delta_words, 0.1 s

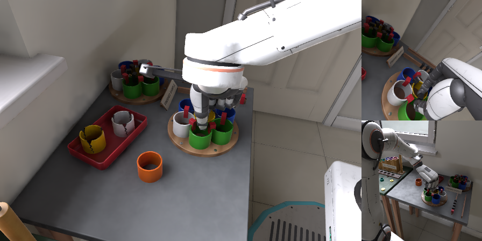R 79 427 478, 2 100 6, 29 -6 96, 0, tips 21 52 176, 23 82 177, 9 64 89, -14 61 80, -31 59 72. Base. Camera 493, 3 67 74, 100 -5 0

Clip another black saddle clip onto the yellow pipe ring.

R down 9 tipaway 0 open 1t503520493i503481493m500500500r500500500l501500500 B500500500
